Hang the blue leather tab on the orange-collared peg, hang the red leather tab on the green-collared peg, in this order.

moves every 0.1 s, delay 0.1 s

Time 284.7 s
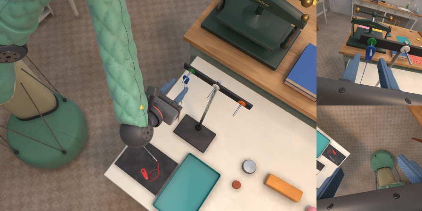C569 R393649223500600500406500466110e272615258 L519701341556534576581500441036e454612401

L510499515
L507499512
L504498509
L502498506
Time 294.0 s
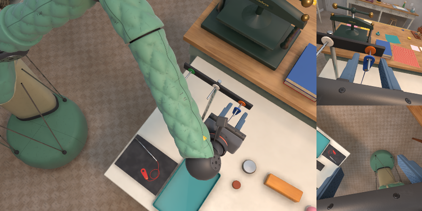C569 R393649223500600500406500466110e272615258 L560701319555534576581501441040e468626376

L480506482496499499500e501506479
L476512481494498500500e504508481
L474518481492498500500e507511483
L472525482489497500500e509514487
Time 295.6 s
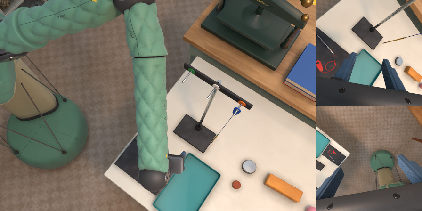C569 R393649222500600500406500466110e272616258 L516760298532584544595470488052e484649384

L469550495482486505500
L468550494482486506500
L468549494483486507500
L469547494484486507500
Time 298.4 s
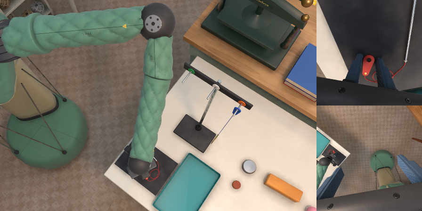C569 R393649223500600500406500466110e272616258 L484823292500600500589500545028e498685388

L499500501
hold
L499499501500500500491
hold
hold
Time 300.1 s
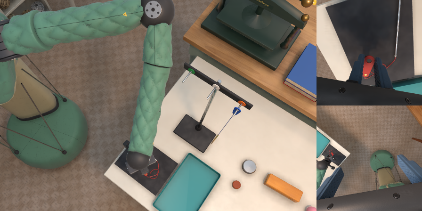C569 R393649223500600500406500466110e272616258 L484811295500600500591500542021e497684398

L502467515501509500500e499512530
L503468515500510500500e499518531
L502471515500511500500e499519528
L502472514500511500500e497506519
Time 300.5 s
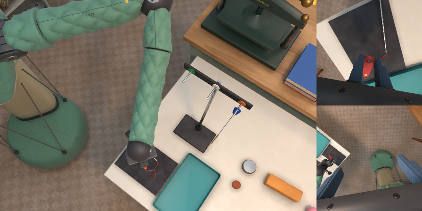C569 R393649223500600500406500466110e272616258 L485798300500600500595500530021e496690414

L502474513501511500500e496488509
L502473512501511499500e493466501
L503465515501515499500e488446499
L503460520500518500500e483445506
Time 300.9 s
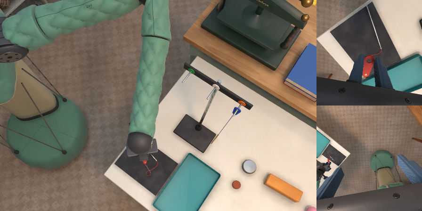C569 R393649223500600500406500466110e272616258 L487788305501600500599499514021e494685421

L505452523500521500500e481455516
L505450525500523500500e481468522
L504448524501524500500e482474524
L503447523501525500500e482478524
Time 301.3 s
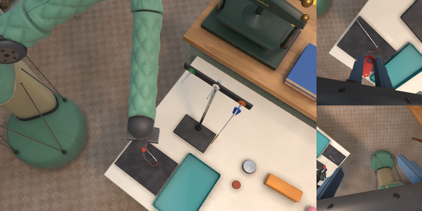C569 R393649223500600500406500466110e272616258 L489769314501600500599499483021e485663428

L501448522501525500500e482483523
L498446521502525500500e483486522
L495444520504523498500e483483517
L492444519506519496500e483479510
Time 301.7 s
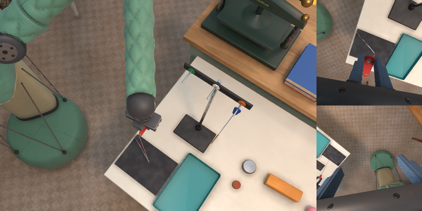C569 R393649223500600500406500466110e272616258 L489748323501600501586500450021e475652441

L490444519510515493500e481472502
L489444519513511490500e479465492
L490446518517507486500e477457482
L492450516519504483500e476453472
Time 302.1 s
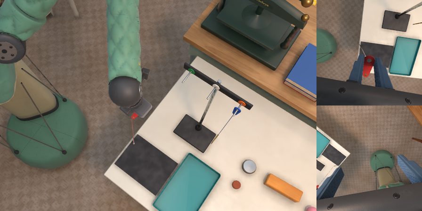C569 R393649223500600500406500466110e272616258 L486725331514598515575499433021e464640445

L496456512521502482500e487467468
L501459510521500481500e489469462
L507466509521499480500e484464455
L512470508522500479500e485466451
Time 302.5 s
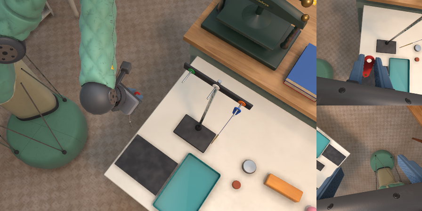C569 R393649222500600500406500466110e273616258 L485708335538583541573500432021e455624435

L515476506522500479500e489473447
L520482503521500480500e500485449
L524486501521500480500e510495450
L527493500519500481500e510498449
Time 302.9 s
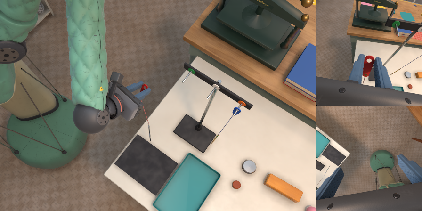C569 R393649222500600500406500466110e273616258 L493699337558553562573500432021e449612418

L529497499517500484500
L529499499514501487500
L526500500510501490500
L524501501507501493500
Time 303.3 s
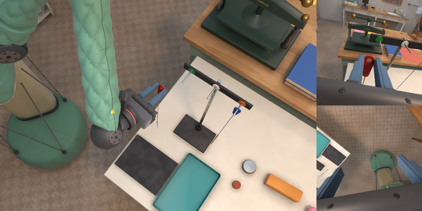C569 R394649222500600500406500466110e273616258 L506699336566524571573501432021e451610400

L521500502504500496500
L517500502
L514500502500500499500
L509500501
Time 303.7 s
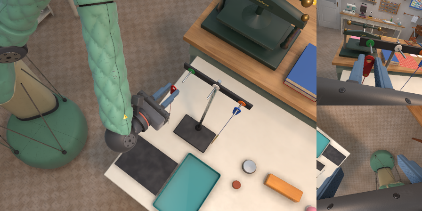C569 R393649223500600500406500466110e272616258 L514700337567517572573500432021e452611394

L504499501
hold
L498498501
hold
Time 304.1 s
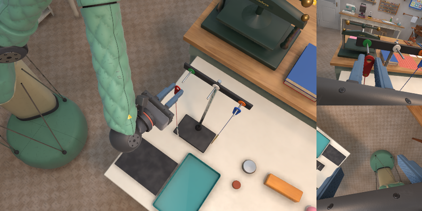C569 R393649223500600500406500466110e272616258 L516700337567517572573500432021e453611394

hold
hold
hold
hold
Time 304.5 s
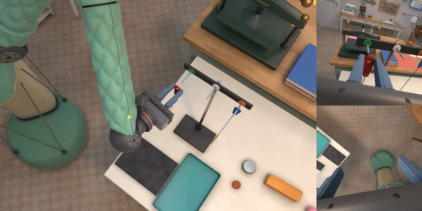C569 R393649223500600500406500466110e273616258 L516700337567517572573500432021e453611394

L500498502
L501498504
L503498506500501500500
L504498508
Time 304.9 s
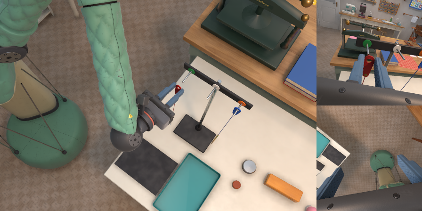C569 R393649223500600500406500466110e272616258 L517700338567517572573500432021e453611395

L505498509
L504499509
L504498508
L504498508
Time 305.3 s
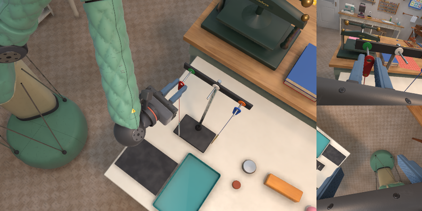C569 R393649223500600500406500466110e272616258 L520700341568517572573500431021e453612397

L505498509
L504498510
L504498509
L504498509
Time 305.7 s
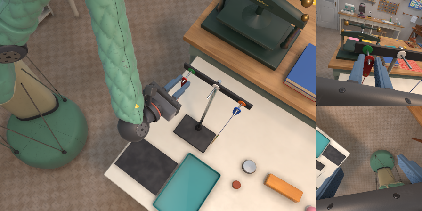C569 R393649223500600500406500466110e272616258 L522700344568517572573500431021e453612400

L503498507
L502499505
L500499503
hold
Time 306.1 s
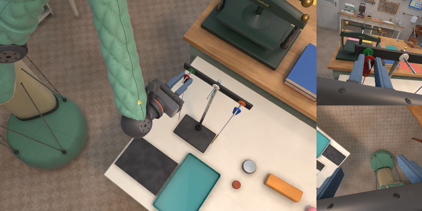C569 R393649223500600500406500466110e272616258 L524701347568517572573500431021e453612402

hold
hold
hold
hold
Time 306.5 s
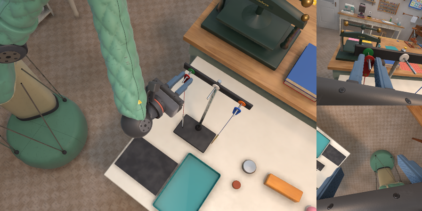C569 R393649223500600500406500466110e273616258 L524701347568517572573500431021e453612402

hold
hold
hold
hold
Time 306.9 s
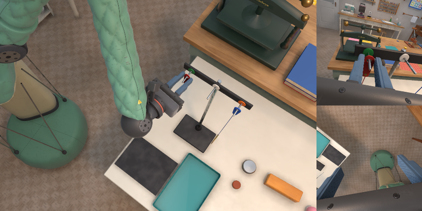C569 R393649223500600500406500466110e273616258 L524701347568517572573500431021e453612402

hold
hold
hold
hold
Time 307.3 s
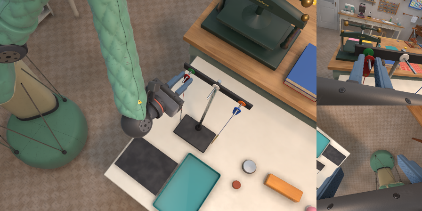C569 R393649223500600500406500466110e273616258 L524701347568517572573500431021e453612402

hold
hold
hold
hold
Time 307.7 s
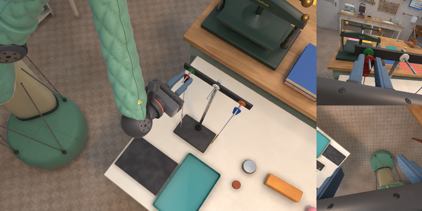C569 R393649223500600500406500466110e273616258 L524701347568517572573500431021e453612402

hold
hold
hold
hold
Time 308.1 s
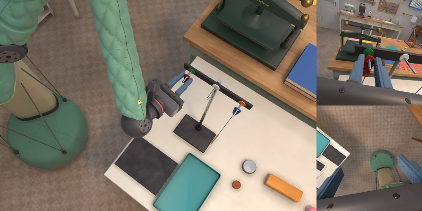C569 R393649223500600500406500466110e273616258 L524701347568517572573500431021e453612402

hold
hold
hold
hold
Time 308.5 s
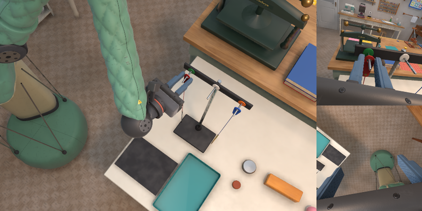C569 R393649223500600500406500466110e273616258 L524701347568517572573500431021e453612402

hold
hold
hold
hold
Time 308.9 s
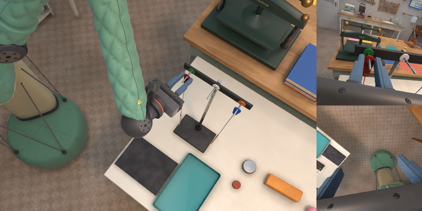C569 R393649223500600500406500466110e273616258 L524701347568517572573500431021e453612402

hold
L499499501499499500519
L498499500
L497499498
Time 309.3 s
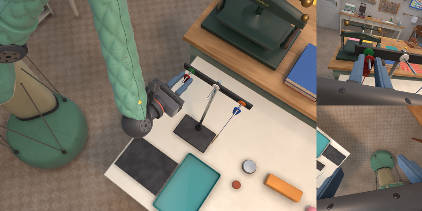C569 R393649223500600500406500466110e273616258 L524701347567517572573500432022e453612402

L494498495
L490497490
L486496485499500501500
L481496478497500503500
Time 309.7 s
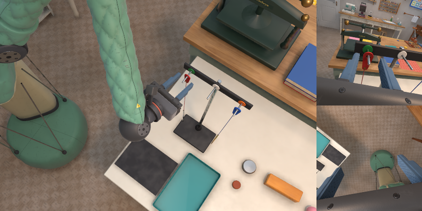C569 R393649223500600500406500466110e273616258 L522701343567518572573500432040e454612400

L477495472496500504500e504502479
L476495471495500504500
L476494471495500505500
L479495475495500505500
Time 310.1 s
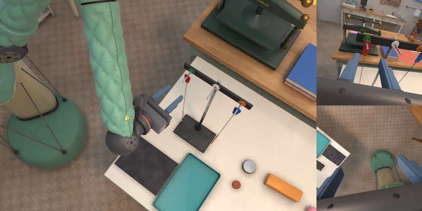C569 R393649223500600500406500466110e272616258 L513699332566525571573500432040e454612396

L483495480495500504500
L488496486496500503500
L492497492497500502500
L495497497
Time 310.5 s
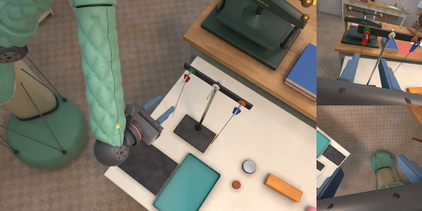C569 R393649223500600500406500466110e273616258 L508698324564533569573500432040e454612393

hold
L498498501
hold
hold
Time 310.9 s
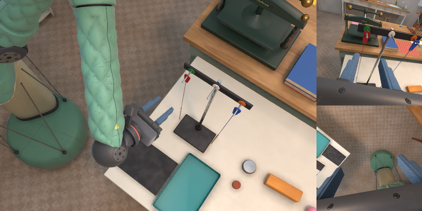C569 R393649223500600500406500466110e272616258 L507698323564534569573500432040e454612393

hold
hold
hold
hold
